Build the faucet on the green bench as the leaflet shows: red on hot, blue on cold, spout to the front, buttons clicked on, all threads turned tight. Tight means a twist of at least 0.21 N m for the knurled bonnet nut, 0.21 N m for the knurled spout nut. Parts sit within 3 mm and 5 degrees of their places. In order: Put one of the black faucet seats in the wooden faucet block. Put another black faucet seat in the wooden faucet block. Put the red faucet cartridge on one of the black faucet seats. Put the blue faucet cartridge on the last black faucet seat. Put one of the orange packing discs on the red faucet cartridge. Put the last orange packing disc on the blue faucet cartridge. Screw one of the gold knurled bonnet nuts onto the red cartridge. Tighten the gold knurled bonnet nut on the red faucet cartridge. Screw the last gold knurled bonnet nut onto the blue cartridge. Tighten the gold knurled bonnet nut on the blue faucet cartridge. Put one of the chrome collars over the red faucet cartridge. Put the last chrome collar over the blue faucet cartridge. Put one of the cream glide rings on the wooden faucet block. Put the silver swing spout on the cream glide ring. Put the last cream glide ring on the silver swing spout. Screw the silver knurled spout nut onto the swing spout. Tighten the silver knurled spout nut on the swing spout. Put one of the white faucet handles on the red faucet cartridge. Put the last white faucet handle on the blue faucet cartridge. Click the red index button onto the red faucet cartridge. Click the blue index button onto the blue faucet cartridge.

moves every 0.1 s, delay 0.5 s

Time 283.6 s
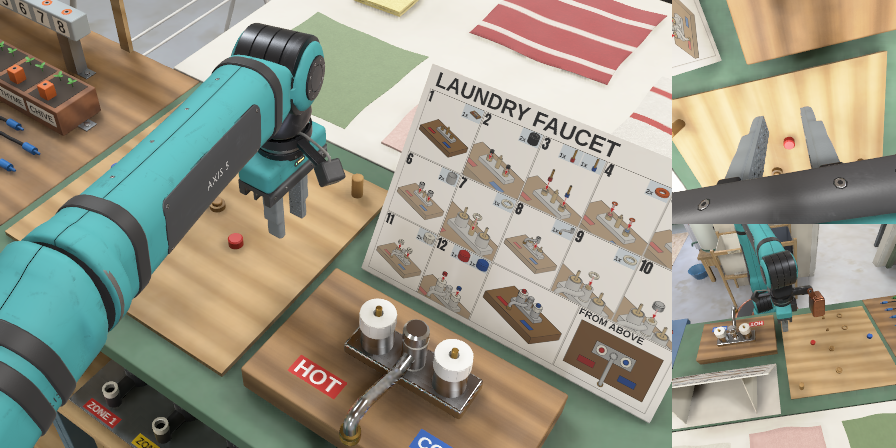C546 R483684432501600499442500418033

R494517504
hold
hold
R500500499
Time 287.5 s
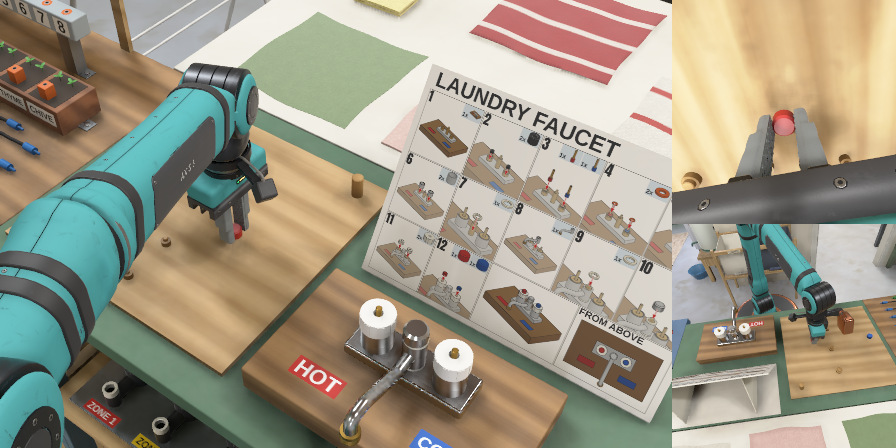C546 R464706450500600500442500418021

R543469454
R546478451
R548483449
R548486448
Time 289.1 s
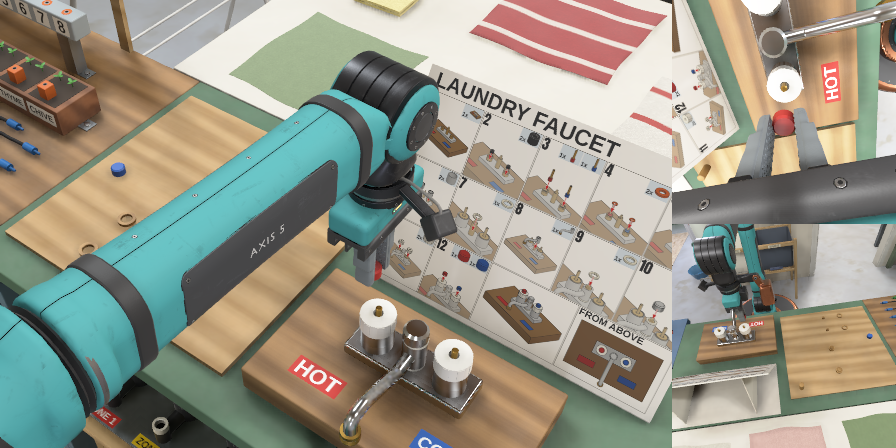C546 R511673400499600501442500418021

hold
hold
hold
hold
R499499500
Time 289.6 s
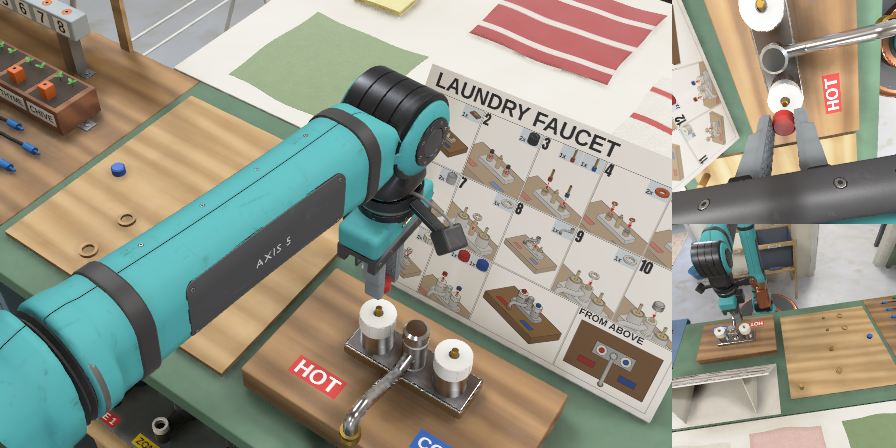C546 R513675399500600500442500418021

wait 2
R499509499
R498518498
R498524498
R499523499
R499516499
R500510499
R499505499
hold
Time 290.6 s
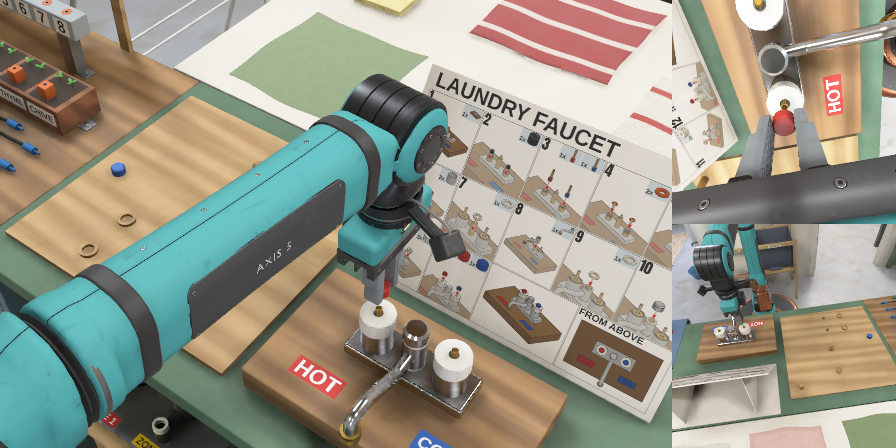C546 R513678399500600500442500418021

R499502500
hold
R500501499
hold
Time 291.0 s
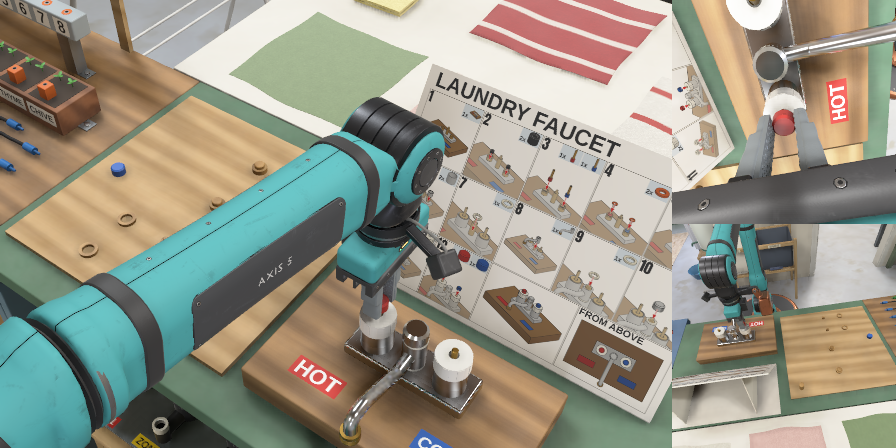C546 R513684399500600500442500418021

hold
hold
R499502500
R499504500
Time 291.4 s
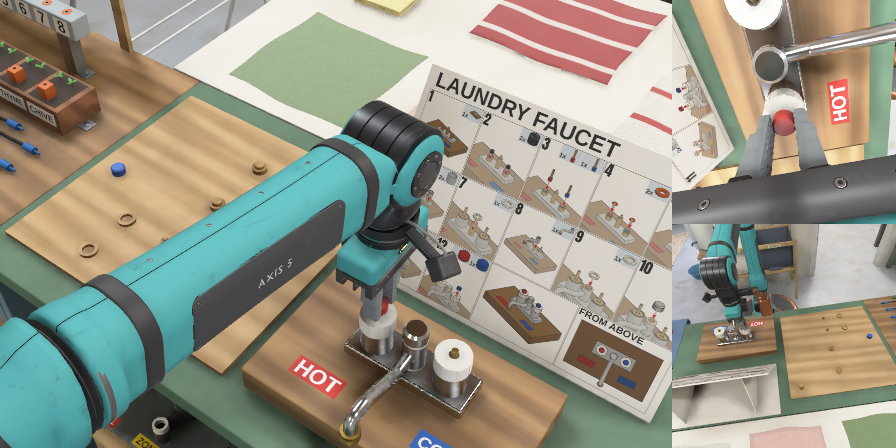C546 R513685399500600500442500418021

R499506499
R499506499
R499505499
R499505499
hold
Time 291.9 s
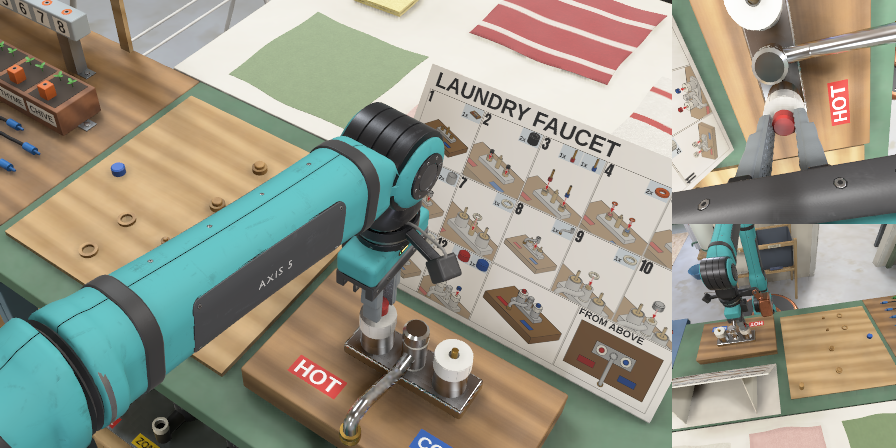C546 R513686399500600500442500418021

hold
R499502499
R499500499
R499498499
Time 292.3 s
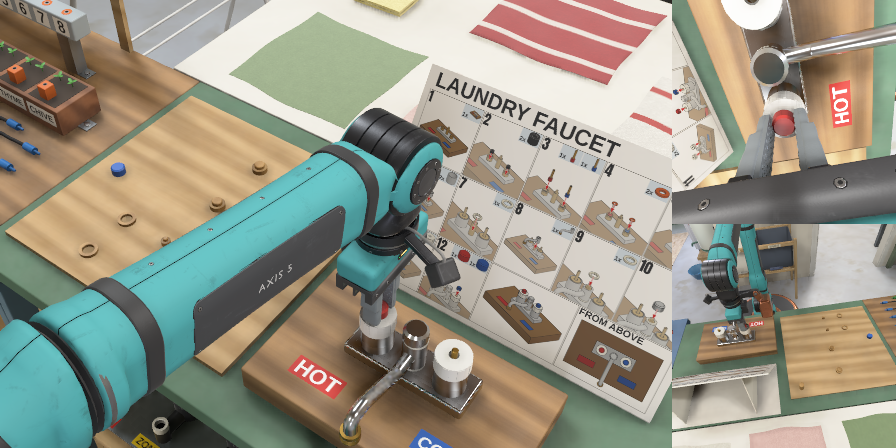C546 R513687399500600500442500418021

R499497499
R499496499
hold
hold
R499496499500500500510
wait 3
R499498500
R497491502
R493483505
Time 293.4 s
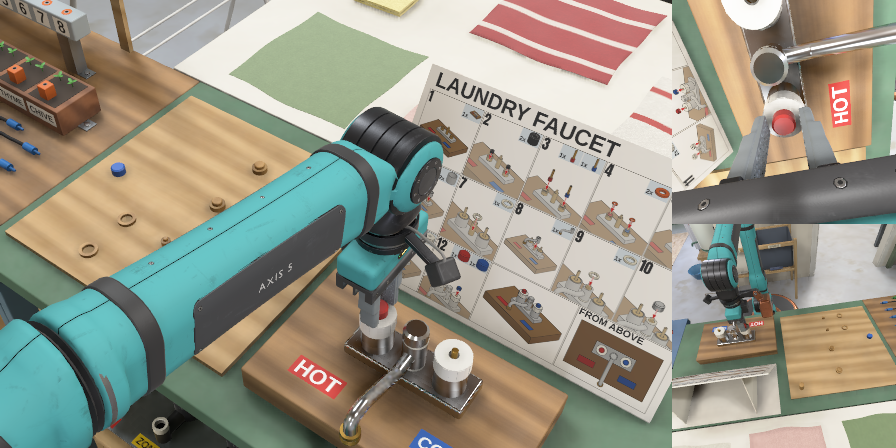C546 R513686399500600500442500418031

R482478515
R470477526500500500503
R458483537
R452491543
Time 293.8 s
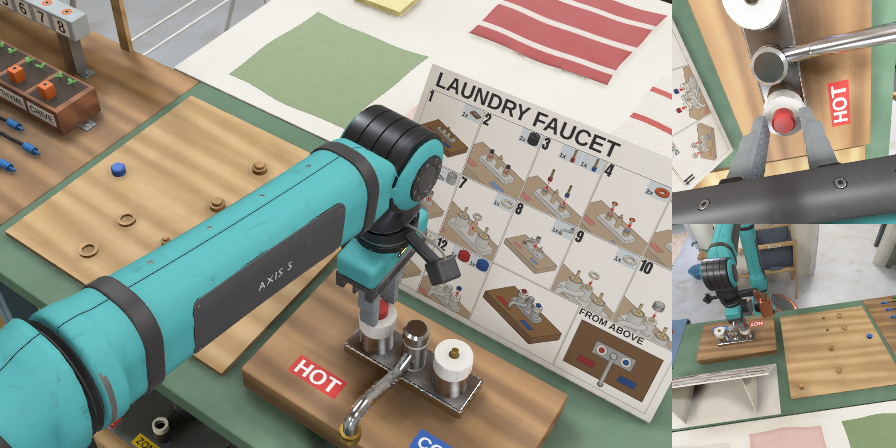C546 R512686399500600500442500418031

R448498545
R447502546
R447503546
R447504547
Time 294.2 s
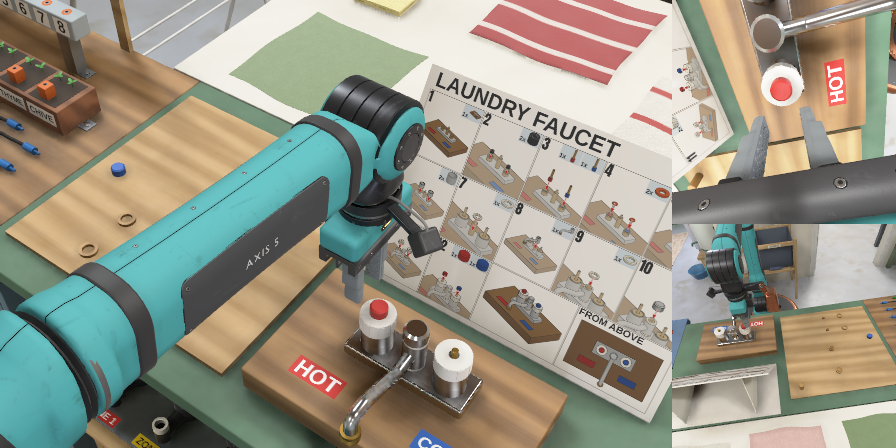C546 R506679404500600500442500418034

R447504547
R447505547
R447504547
R447504547
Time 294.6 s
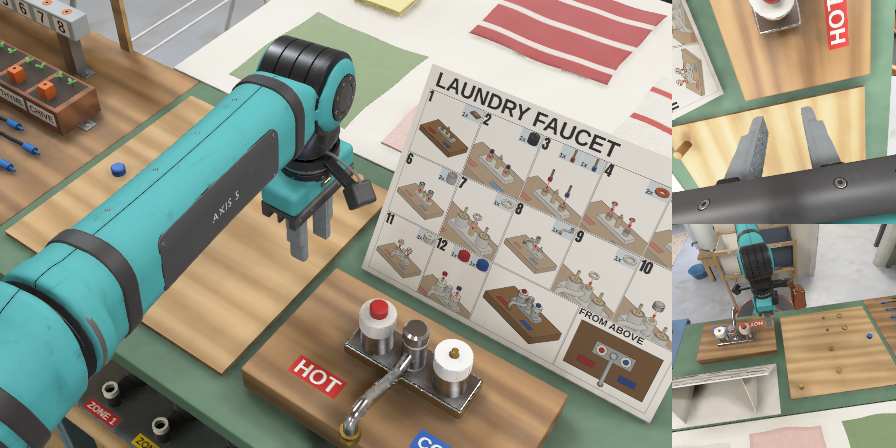C546 R490679419501600499442500418034

R447504547
R447504547
R447505546
R447504546
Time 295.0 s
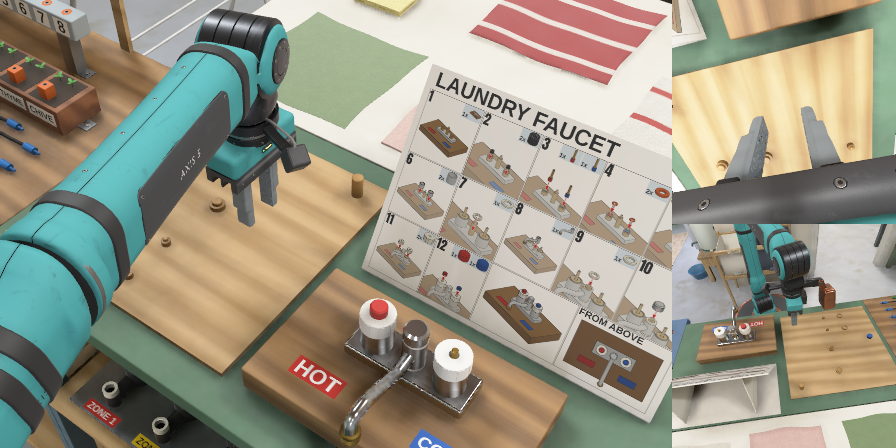C546 R473680435501600499442500418034

R447504546
R448504547
R448505547
R448507547
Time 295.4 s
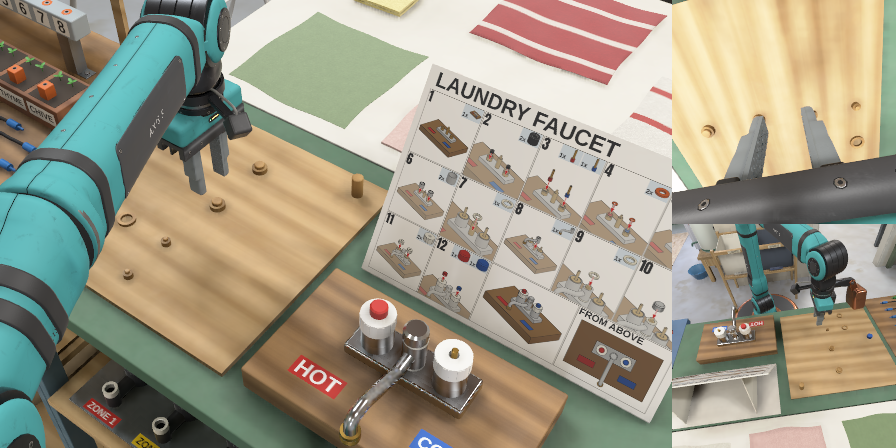C546 R456682450501600499442500418034

R449511546
R451515544
R457523539
R464529532
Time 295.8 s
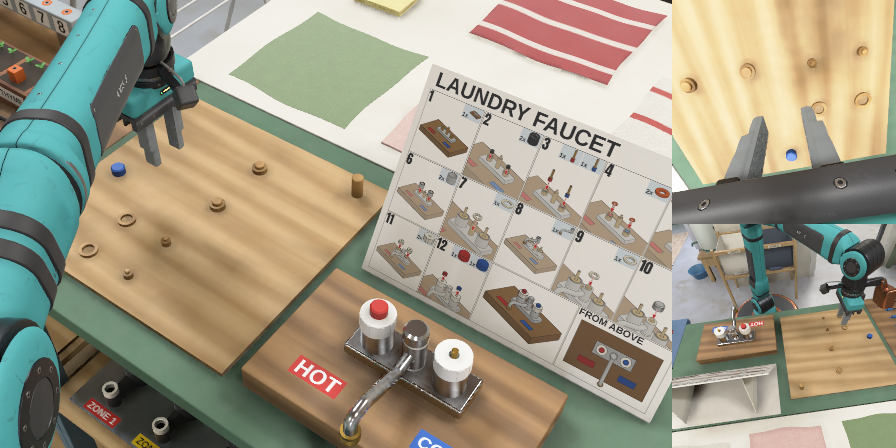C546 R439683465501600499442500418034

R476529520
R487524510
R495515503
hold
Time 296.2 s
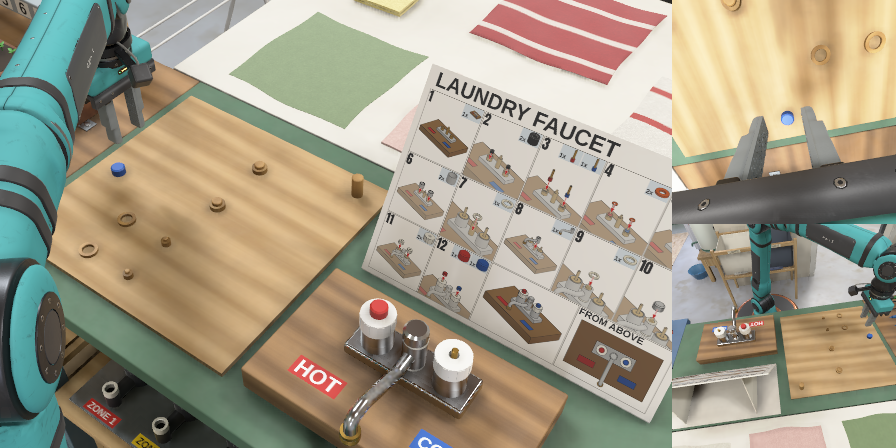C546 R422687481500600499442500418034

hold
hold
hold
hold
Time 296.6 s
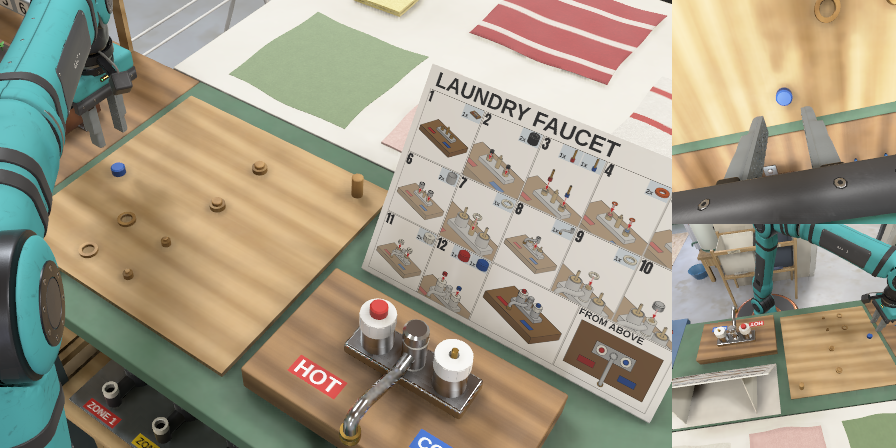C546 R415697488500600500442500418034

hold
R501498499
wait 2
R501506498
R501516498
R501528498
R501535498
R501533498
